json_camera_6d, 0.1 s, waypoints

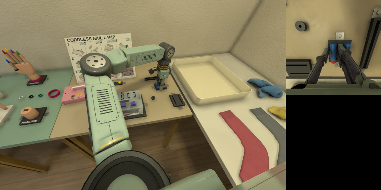R 119 -64 749, 1 67 75, -17 -73 66, 27. Base. Camera 546, 0 -66 -75
{"arm": {"position": [0.119, -0.064, 0.749], "rotation": [-0.985, 0.133, -0.111, -0.174, -0.735, 0.656], "gripper": 0.027}, "base": [0.000, 0.000, 0.000]}

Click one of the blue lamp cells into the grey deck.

{"arm": {"position": [0.119, -0.064, 0.749], "rotation": [-0.984, 0.130, -0.118, -0.176, -0.737, 0.653], "gripper": 0.000}, "base": [0.000, 0.000, 0.000]}
